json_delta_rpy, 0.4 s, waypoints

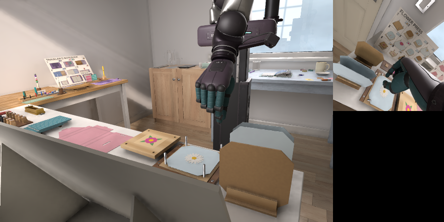R 504 87 153, 0 0 -100, 100 -9 0, 4, tips 15 32 124, 16 57 125, 6 44 74, -10 41 66, -21 39 59. Base. Camera 974 199 331, -83 -46 -31, -46 88 -6

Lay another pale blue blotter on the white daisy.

{"arm": {"position": {"x": 4.6, "y": 67.7, "z": 19.3}, "rotation": {"roll": -0.1, "pitch": 0.1, "yaw": 1.7}, "grip": 0.00, "thumb": {"thumb_x": -0.1, "thumb_y": 3.6, "thumb_z": 0.3}, "index": {"index_x": -0.3, "index_y": 2.2, "index_z": 0.8}, "middle": {"middle_x": 0.5, "middle_y": 0.0, "middle_z": 0.2}, "ring": {"ring_x": -0.1, "ring_y": 0.0, "ring_z": -0.4}, "little": {"little_x": 0.4, "little_y": 0.0, "little_z": 0.1}}, "base": {"forward": 0.0, "left": 0.2, "turn_left": 0.0}}
